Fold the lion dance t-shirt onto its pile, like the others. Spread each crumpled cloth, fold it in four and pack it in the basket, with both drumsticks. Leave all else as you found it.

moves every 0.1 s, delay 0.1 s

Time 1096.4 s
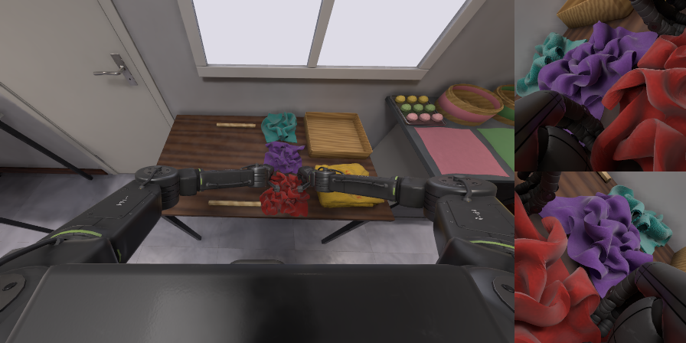C558 R549673343501600503479497598011t512522605i517546606m504546605r490545603l477548592e602586281 L512672344501600503459503409035t513485604i518437606m503437606r489436602l476435591e437598296 E500558

Rt501506500i500493498m500495500r500494499l500495500
Rt500507500m500495500l500495500
Rt500507500m500495500l500496500
Rt501508498i500499500m500498499r500499500
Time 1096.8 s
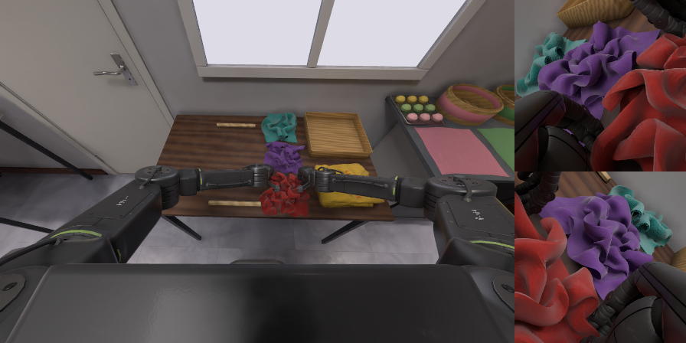C558 R549673343500600503479497598001t512527605i518540605m503541606r490539602l477542592e602586281 L512672344501600503459503409035t513485604i518437606m503437606r489436602l476435591e437598296 E500558

R500502499t503522492i499490496m501494497
Rt505534483i498483491m501491494
Rt505537480i497480490m501489494
hold
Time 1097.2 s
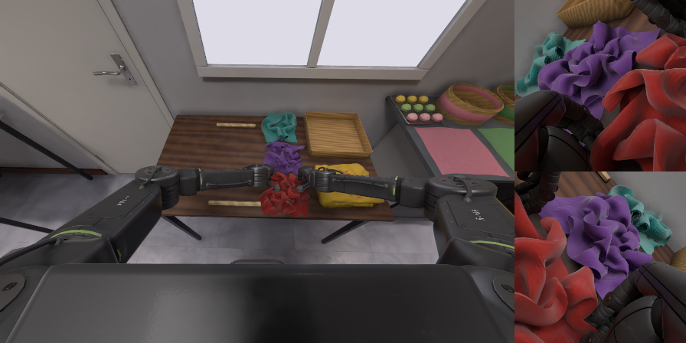C558 R549673343501600504479497598000t513530605i519541605m504540606r490538602l477540592e602586281 L512672344501600503459503409035t513485604i518437606m503437606r489436602l476435591e437598296 E500558

Ri497480489
hold
R500502500m502488494
Ri497479489
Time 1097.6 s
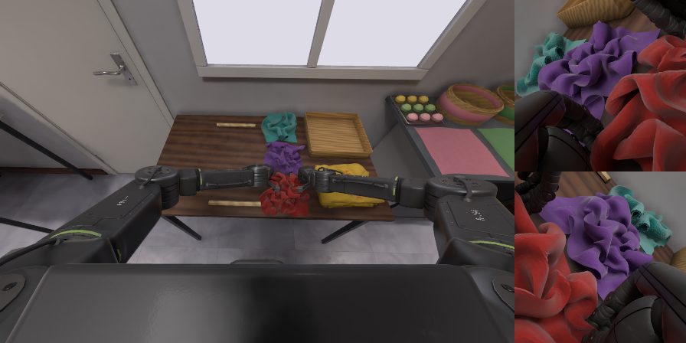C558 R549673342501600504479496598000t512530605i518541605m503540606r490538602l477540592e602586281 L512672344501600503459503409035t513485604i518437606m503437606r489436602l476435591e437598296 E500558

hold
Rt506536480
hold
hold
hold
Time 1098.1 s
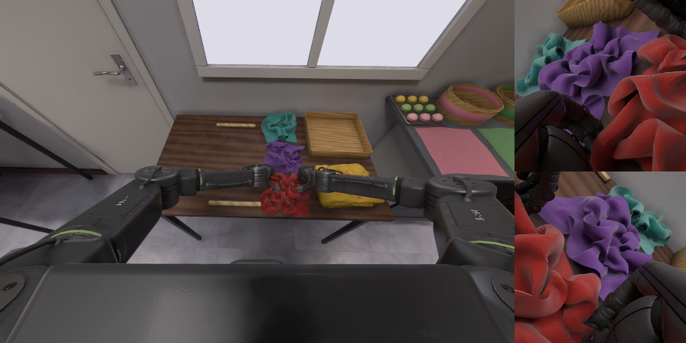C558 R549673343501600504479496598000t511529605i518540605m503539606r490538602l477540592e602586281 L512672344501600503459503409035t513485604i518437606m503437606r489436602l476435591e437598296 E500558

hold
Rm502489493
R499499500
Rt506538479
R499499499
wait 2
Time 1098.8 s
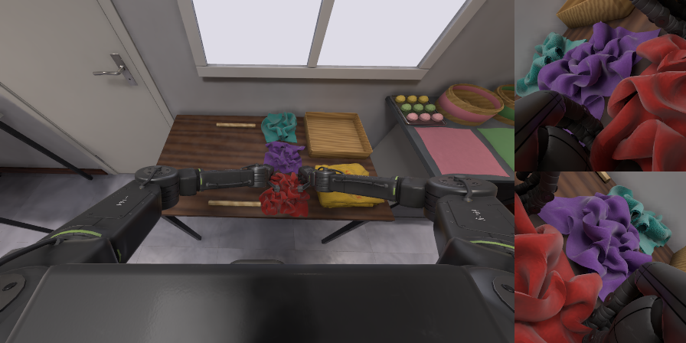C558 R549673343501600504479497598000t511530605i518540605m503540606r490538602l477540592e602586281 L512672344501600503459503409035t513485604i518437606m503437606r489436602l476435591e437598296 E500558

Li500501500m500501500l500502500
Lt500495500i500506500m500506500r500505500l500506500
hold
Li500506500m500506500l500506500
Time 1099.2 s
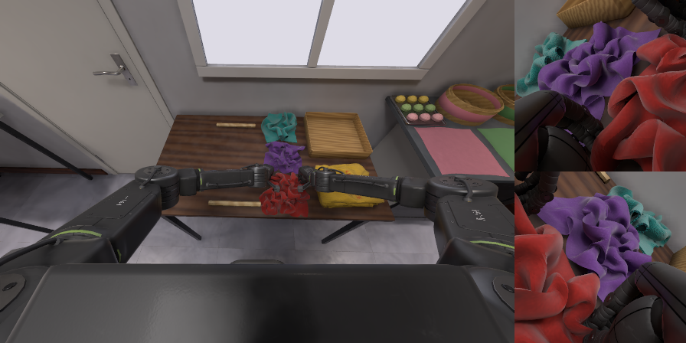C558 R549673343501600504479496598000t511531605i518540605m503541606r490538602l477540592e602585281 L512672344501600503459503409034t513485604i518438606m503438606r489436602l476436591e437598296 E500558

Lt500496500i500506500m500506500r500504500l500505500
Lt500496500i500506500m500506500r500504500l500505500
Lt500496500i500506500m500506500r500504500l501505500
Lt500496500i500506500m500506500r500504500l501505500
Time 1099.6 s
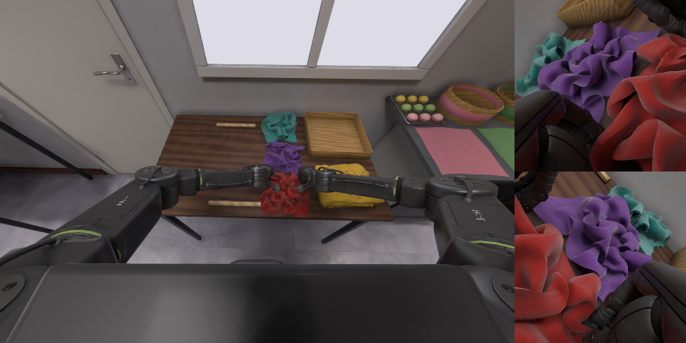C558 R549673343501600504479496598000t511531605i518540605m503541606r490538602l477540592e602585281 L512672344501600503459503409019t513478604i518447606m503447606r489443602l476444591e437598296 E500558

Lt500496500i500506500m500506500r500504500l500505500
Lt500496500i500507499m500506499r500504500l500504500
Lt500496500i500507499m500506499r500504500l500504500
Lt500495500i500506499m500506500r500504500l500504500
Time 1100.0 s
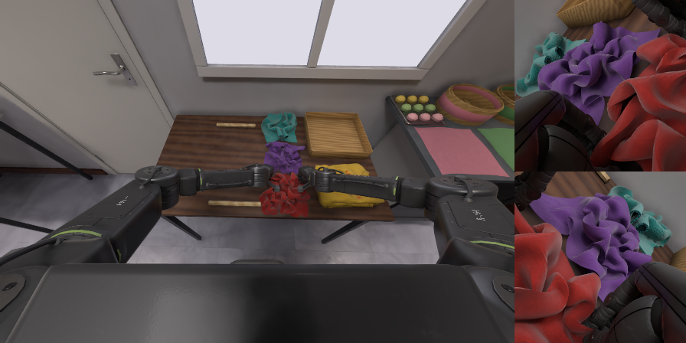C558 R549673342501600504479496598000t511531605i518540605m503541606r490538602l477540592e602585281 L512672344501600503459503409007t513474604i518454606m503454606r489448602l477450591e437598296 E500558

Lt500495500i500504499m500505500r500504500l500504500
Lt500495500i500504499m500505500r500505500l500505500
Lt500494500r500505500l500505500
Lt500493499m501503499r500505500l500505500
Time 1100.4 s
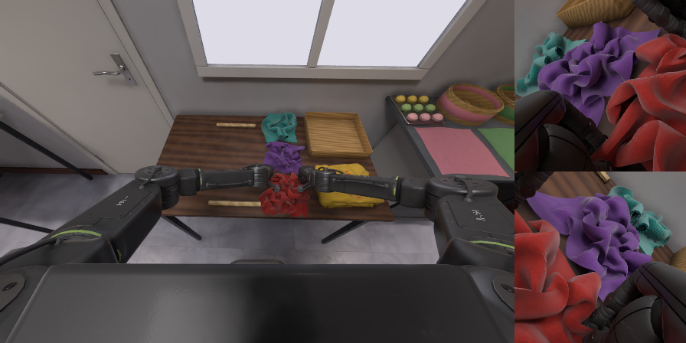C558 R549673342501600504479496598000t511531605i518540605m503541606r490538602l477540592e602585281 L512672344501600503459503409000t513471605i518458605m503459606r489453602l477455592e437598296 E500558

Lt500489497i499504499m501504498r501507500
Lt502475490i498512495m502508496
Lt504464481i497518491m502511493
Lt505462478i497520489m501512492
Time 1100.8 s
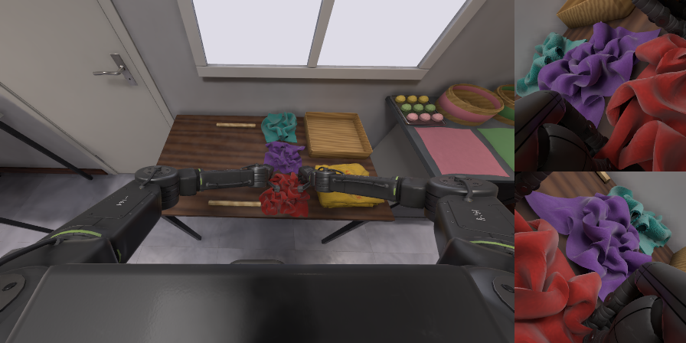C558 R549673343501600504479496598000t511531605i518540605m503541606r490538602l477540592e602585281 L512672344501600503459503409000t513470606i518459605m504460607r490460602l477460592e437598296 E500558

hold
hold
Lm502511494
Li497520489
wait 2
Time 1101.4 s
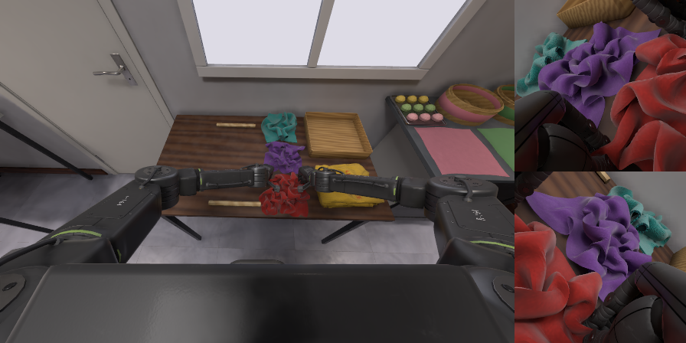C558 R549673343501600504479496598000t511531605i518540605m503541606r490538602l477540592e602585281 L512672344501600503459503409000t513467605i518458606m503461605r490462602l477460592e437598296 E500558

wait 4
R499496499t506534482i497481490 L498495499t504467481i497519490m502510494
R499491499t505531485i497483491m501489494 L497490499t503470485i498517492m502509495
R500484499t505528487i497485493m501490495 L495484499t503473487i498516493m501508496
R500479500t505527488i498486493 L494480499t502475488i498515493m502507496
R499475499t505525489i498487494m501491495 L493477499t502477489m501506496
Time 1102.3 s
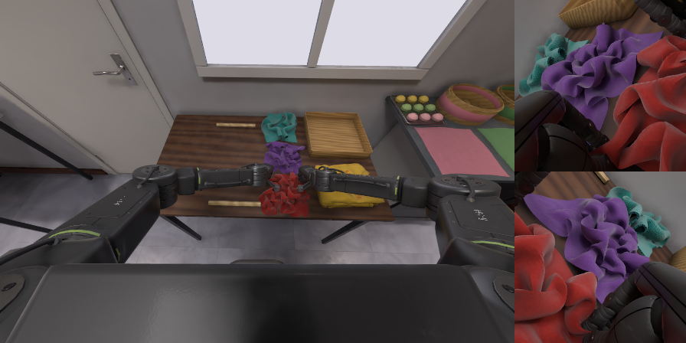C558 R549671342501600504479497598000t511531605i518540605m503541607r490538602l477540592e603585280 L511670344501600503459503409000t513467605i517457606m503462605r490462602l477460592e436597296 E500558

R499473499t505525490 L492475499t502477490i499514494
R499472499t505524490i498487494 L492473499t502478491i499514494
R499472499t505523491 L492472499t502479491m501506497
R499472499i499488495 L493473499i499514494e487485506
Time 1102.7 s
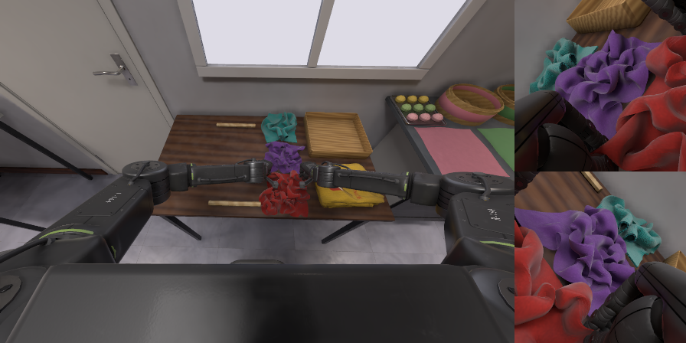C558 R549663342501600504479496598000t510530605i517540605m501540607r490538602l477540592e606581280 L509663344501600503459503409000t513467605i517457606m503462605r490462602l477460592e431594297 E500558

R499474499 L493475499t502480491m502505497e489485506
R500477499t504523491m502492496 L493478499
R499481499 L494482498i496512495
R499487499 L496487499t501480492
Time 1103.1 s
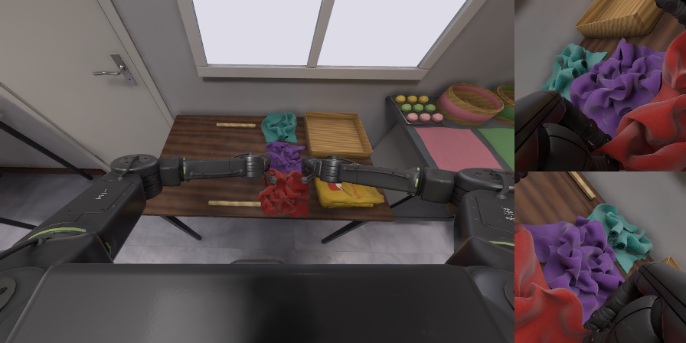C558 R549656342501600504479496598000t510530605i517540605m502540606r490538602l477540592e608577279 L508656344501600503459503409000t513466605i521458606m503461606r490462602l477460592e428590299 E500558

Rt505522491
hold
hold
hold
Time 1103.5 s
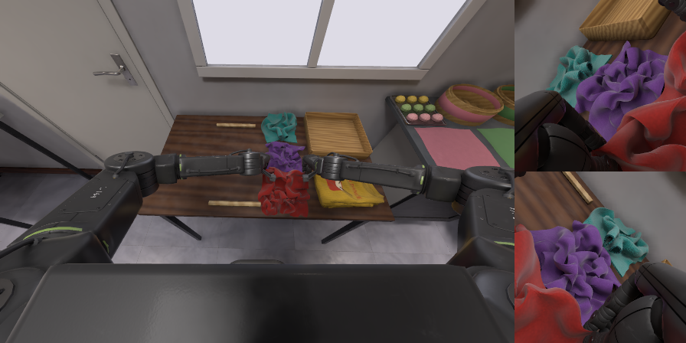C558 R549653342501600504479497598000t510530605i517540605m502540606r490538602l477540592e609575279 L507652344501600503459503409000t512467605i515456606m504462605r490462602l477460592e426588300 E500558

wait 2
L499499499
R500498499 L499498499
R500493499 L497493499500499500500
R499486500500501500500e502492502 L494486499500498500500
R499478500501502500500e504487502 L492478499500497499500
R499472500e505485501 L489472499501496499500
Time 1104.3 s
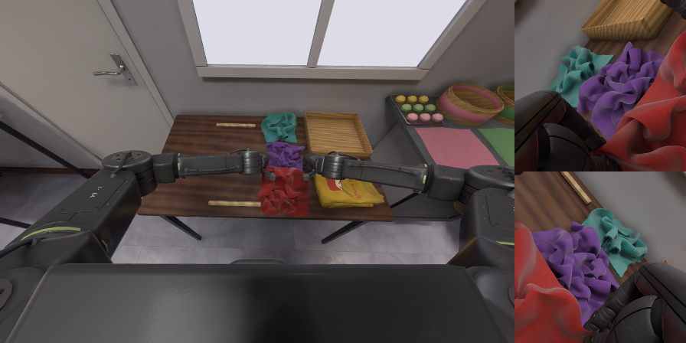C558 R549651342500600504479497598000t510530605i517540605m502540606r490538602l477540592e609574279 L506650344501600503460503408000t512467605i515456606m504462605r490462602l477460592e425588300 E500558

R499467500501502500500 L488466499501495499500
R499464500501503501500 L486463499501495500500
R498460500 L485459499501494500500
R498457500501503501500 L483457500501494499500e483479503
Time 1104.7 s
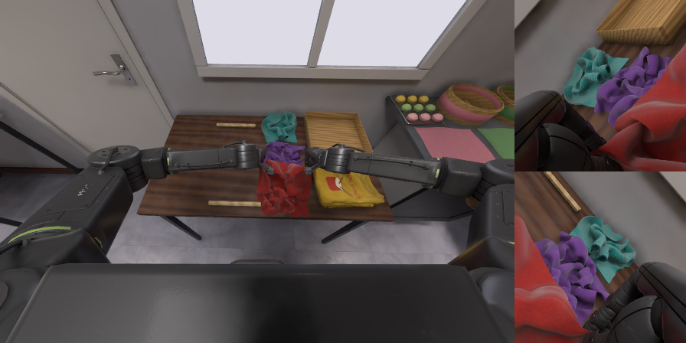C558 R549642343500600505481495598000t510530605i517540605m502540606r490538602l477540592e611570279 L503642344501600504464504407000t512467605i515456606m504462605r490462602l477460592e421584300 E500558

R498454500502502501500 L482455500502494499500
R497452500502502501500 L480453500502494499500
R497451501502502501500 L480451499503494499500e481474501
R497450500502502500500 L478450499503495499500e480464502
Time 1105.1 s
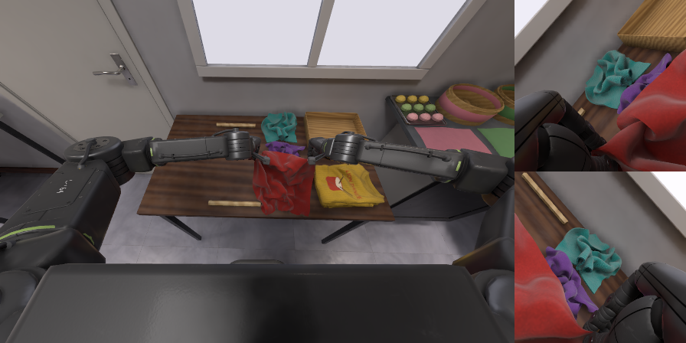C558 R548627343499600507484493599000t510529605i517539605m502539606r490538602l477540592e613565277 L497627344502600506471506405000t512467605i515456606m504462605r490462602l477460592e416578301 E500558

R496449501503501500500 L477449499503495499500e480454503
R496449500503500500500 L477449499503495499500e480447502
R494449500504500501500 L476449499503495500500e482443500
R493449500504500501500 L475449499504495500500e481442496
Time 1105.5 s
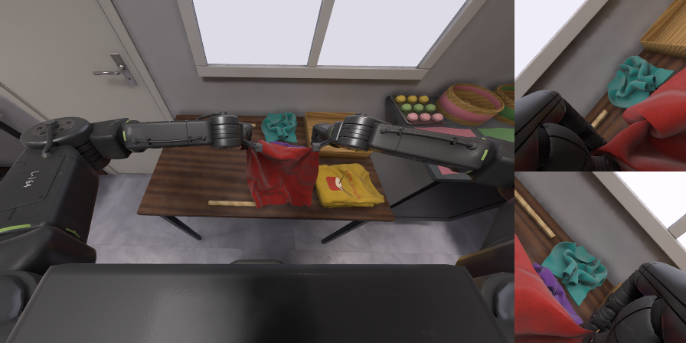C558 R547612344499600510485490598000t510529605i517539605m502539606r490538602l477540592e615559277 L490611344503599510476510403000t512467605i515456606m504462605r490462602l477460592e409566301 E500558

R491450500505500501500 L475450499504495499500e481443491
R490451500505500500500 L475451499505495499500e481449488
R488452500505500500500 L475453500505496499500e483451485
R488454500505500500500 L475454500505496499500e484458483
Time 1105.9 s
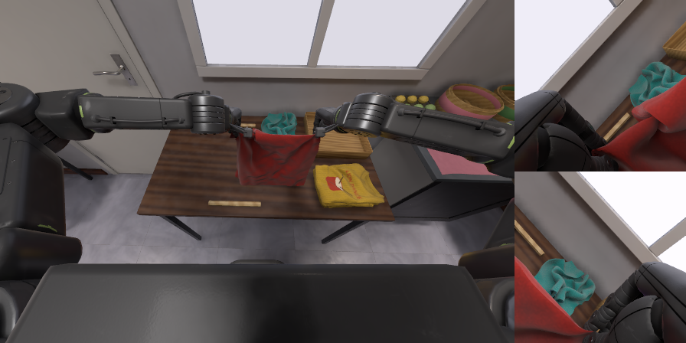C558 R545597344498599515486485598000t510529605i517539605m502539606r490538602l477540592e615554277 L483597345503599515481515403000t512467605i515456606m504462605r490462602l477460592e403549299 E500558

R487456500506500501500 L477457500505497499500
R487459500506500501500 L478460499505497499500
R488462500506500501500e494484507 L479463499505497499500
R489466500505500501500 L480466499504497500500
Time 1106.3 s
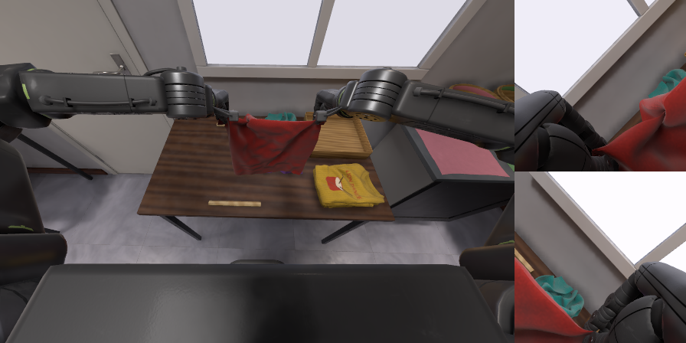C558 R541584345497598520486480597000t510529605i517539605m502539606r490538602l477540592e614550279 L476584345504598520484521403000t512467605i515456606m504462605r490462602l477460592e398538294 E500558

R490470500505500501500 L482470499504498500500
R491474499504500501500 L485474499504498500500
R494481499 L489482499
hold
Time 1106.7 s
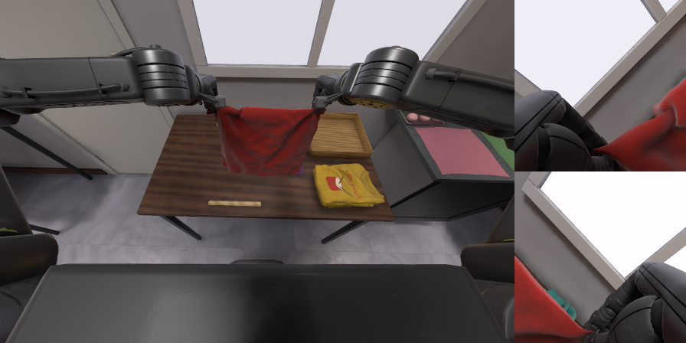C558 R538575345496597525486475596000t510529605i517539605m502539606r490538602l477540592e613545281 L471575345503597525487525404000t512467605i515456606m504462605r490462602l477460592e394535289 E500558

hold
hold
hold
hold
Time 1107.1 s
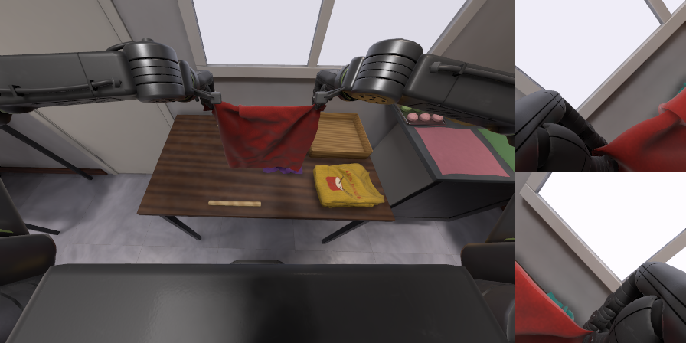C558 R538573346496597525486474596000t510529605i517539605m502539606r490538602l477540592e612544281 L470573345503597525487526404000t512467605i515456606m504462605r490462602l477460592e392535288 E500558

hold
hold
hold
hold
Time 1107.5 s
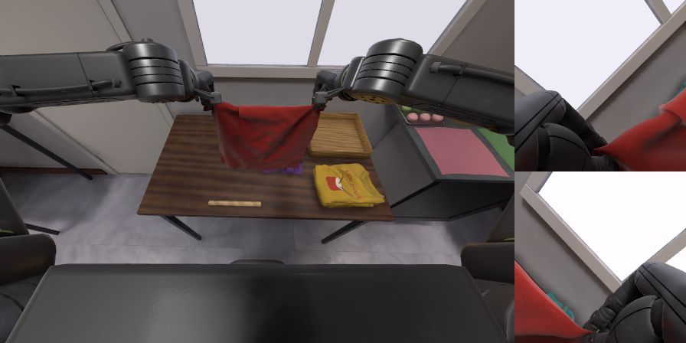C558 R538573346496597525486474596000t510529605i517539605m502539606r490538602l477540592e612544281 L470573345503597526487526404000t512467605i515456606m504462605r490462602l477460592e392534288 E500558

hold
hold
hold
hold
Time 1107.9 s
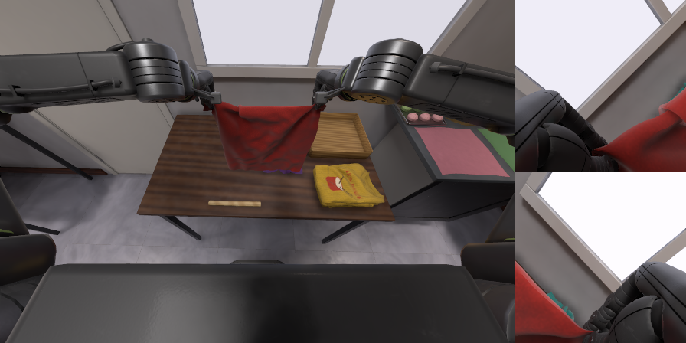C558 R538573346496597525486474596000t510529605i517539605m502539606r490538602l477540592e612544281 L470573345503597525487526404000t512467605i515456606m504462605r490462602l477460592e392535288 E500558

hold
hold
hold
hold
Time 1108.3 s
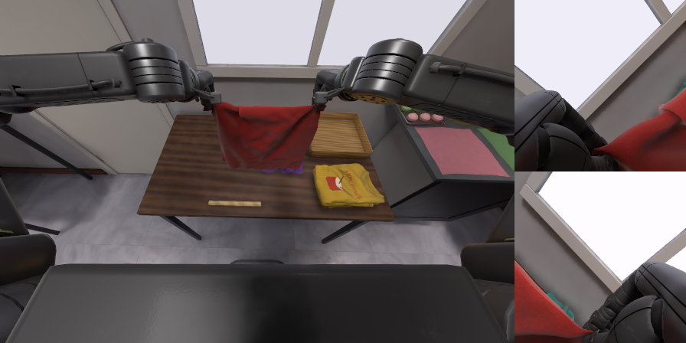C558 R538573346496597525486474596000t510529605i517539605m502539606r490538602l477540592e612544281 L470573345503597525487526404000t512467605i515456606m504462605r490462602l477460592e392535288 E500558

hold
hold
hold
hold
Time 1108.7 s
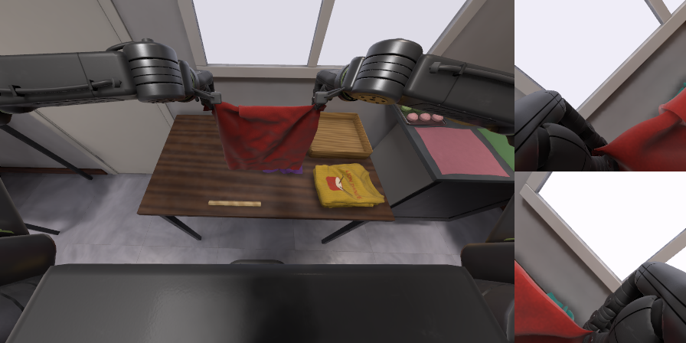C558 R538573346496597525486474596000t510529605i517539604m502539606r490538602l477540592e612544281 L470573345503597525487526404000t512467605i515456606m504462605r490462602l477460592e392535288 E500558

hold
hold
hold
hold
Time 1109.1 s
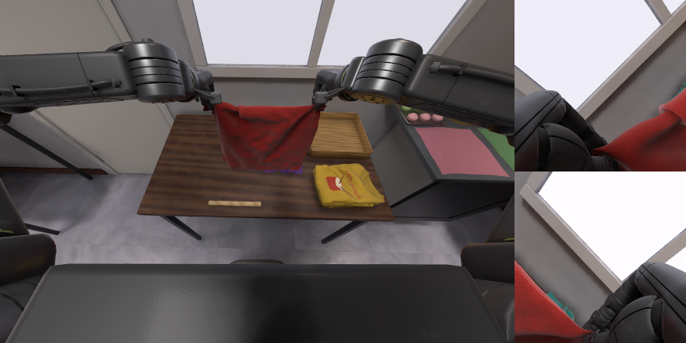C558 R538573346496597525486474596000t510529605i517539605m502539606r490538602l477540592e612544281 L470573345503597525487526404000t512467605i515456606m504462605r490462602l477460592e392535288 E500558

hold
hold
hold
hold
R501499499 L498499499
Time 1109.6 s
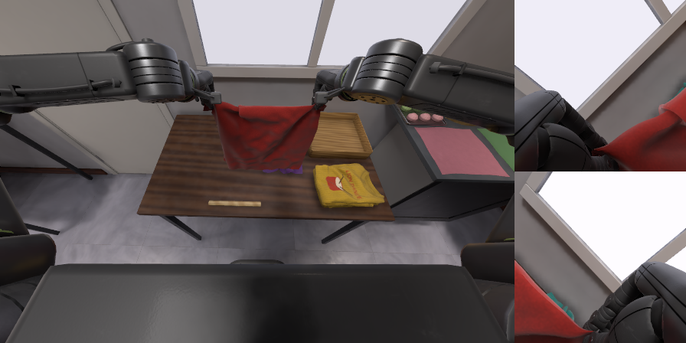C558 R538573346496597525486474596000t510529605i517539604m502539606r490538602l477540592e612544281 L470573345503597525487526404000t512467605i515456606m504462605r490462602l477460592e392535288 E500558

R503499499 L497499499
R505499499 L495499499
R506499499 L494499498
R507500498 L493499498
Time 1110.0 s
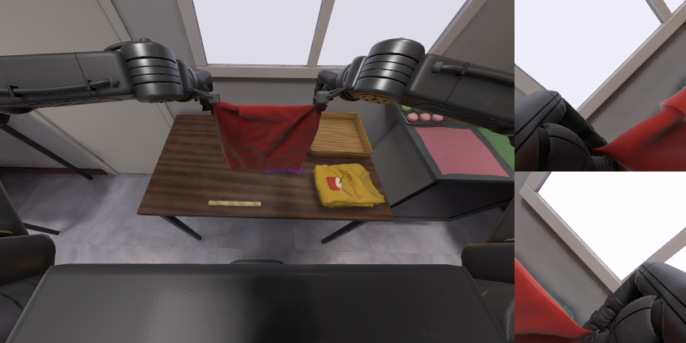C558 R539573346496597525486474596000t510529605i517539605m502539606r490538602l477540592e613544281 L469573345503597525487526404000t512467605i515456606m504462605r490462602l477460592e392535287 E500558

R508500499 L492499498
R507500499 L492500499
R506499499 L493500499
hold
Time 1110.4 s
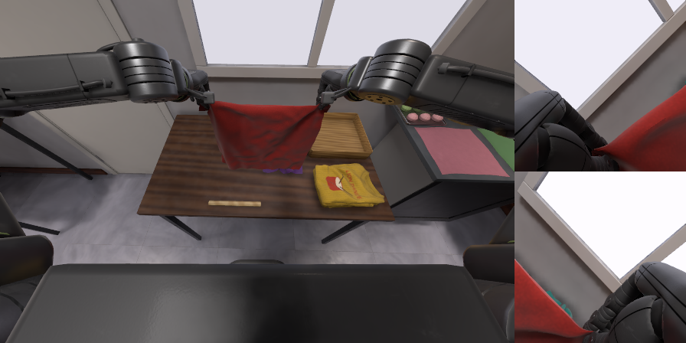C558 R541573346496597525486474596000t510529605i517539605m502539606r490538602l477540592e614545279 L467573345503597526487526404000t512467605i515456606m504462605r490462602l477460592e390535286 E500558

hold
hold
hold
hold
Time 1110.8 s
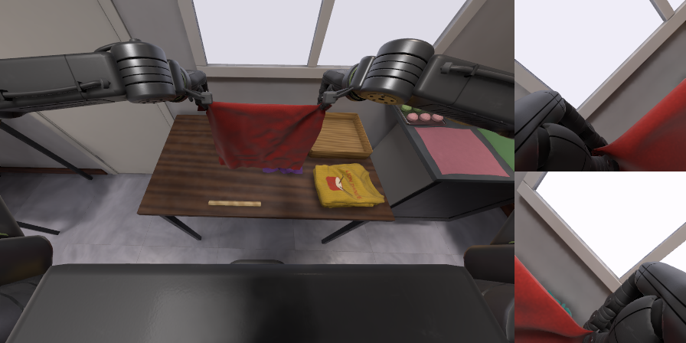C558 R541573346496597525486474596000t510529605i517539605m502539606r490538602l477540592e614545278 L466573345503597525487526404000t512467605i515456606m504462605r490462602l477460592e390536285 E500558

hold
R501499498
hold
hold
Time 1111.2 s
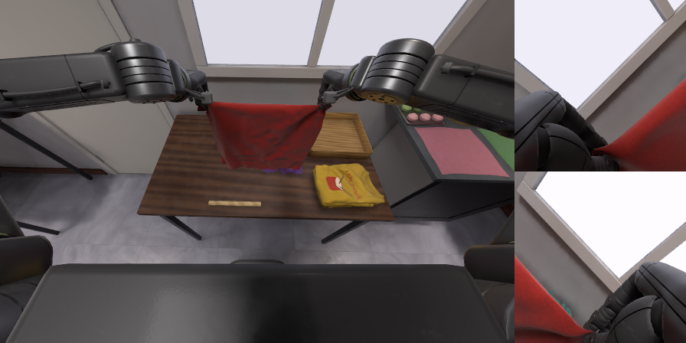C558 R541573346496597525486474596000t510529605i517539605m502539606r490538602l477540592e614545278 L466573345503597525487526404000t512467605i515456606m504462605r490462602l477460592e390536285 E500558

hold
hold
hold
hold
B500502500
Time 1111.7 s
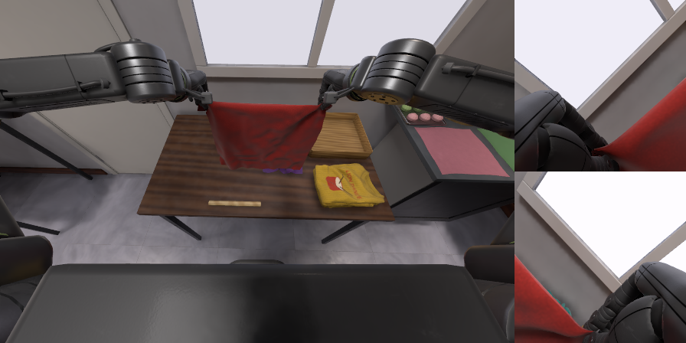C558 R542573345496597525486474596000t510529605i517539605m502539606r490538602l477540592e615545278 L466573345503597525487526404000t512467605i515456606m504462605r490462602l477460592e390536285 E500558

B502511500
B504523500
B506536500
B507547500
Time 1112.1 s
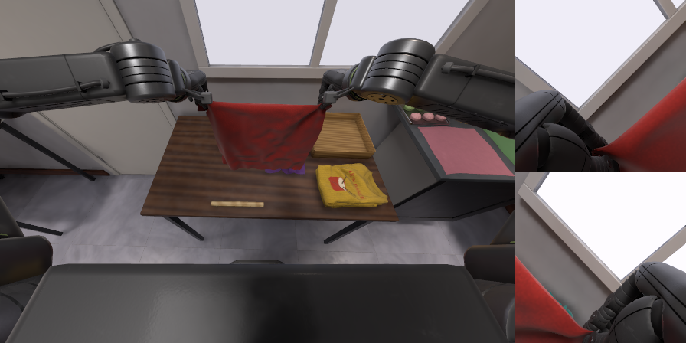C558 R541573346495597526486474596000t510529605i517539605m502539606r490538602l477540592e614545278 L465573346503597526487526404000t512467605i515456606m504462605r490462602l477460592e389536285 E500558

B508556500
B509562500
B510564500
B510563500
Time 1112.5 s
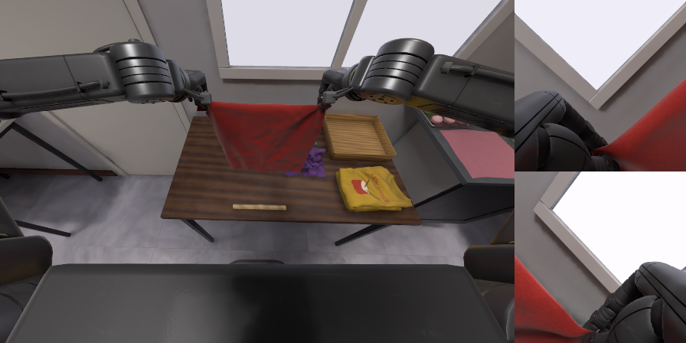C558 R541573346496597525486474596000t510529605i517540605m502539606r490538602l477540592e618545278 L466573345503597525487526404000t512467605i515456606m504462605r490462602l477460592e393536284 E500558

L501499499 B509559500
B508553500
B507543500
B505531500
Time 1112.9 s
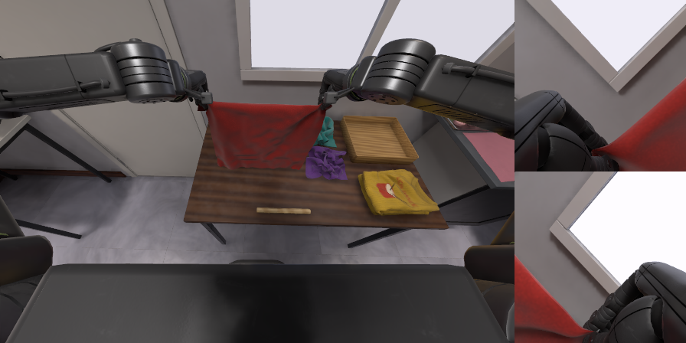C558 R542573345496597525486474596000t510529605i517540605m502539606r490538602l477540592e618545277 L466573345504597525487526404000t512467605i515456606m504462605r490462602l477460592e393536285 E500558

B503518500
hold
hold
hold
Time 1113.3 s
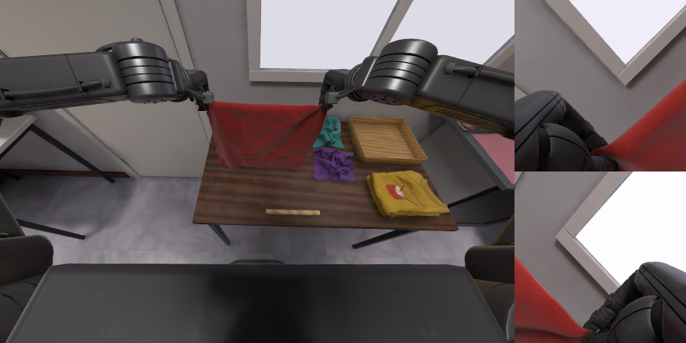C558 R543573345497597525486474596000t510529605i517540605m502539606r490538602l477540592e617545277 L467573345504597525487526404000t512467605i515456606m504462605r490462602l477460592e392535285 E500558

hold
hold
hold
hold
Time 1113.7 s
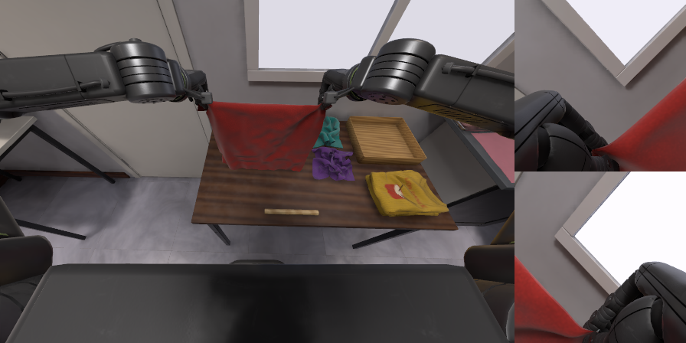C558 R542573345496597525486474596000t510529605i517540605m502539606r490538602l477540592e615545278 L466573345503597525487526404000t512467605i515456606m504462605r490462602l477460592e390536285 E500558

hold
hold
R500500499 L500500499
R499504499e499505501 L499505499e501505501
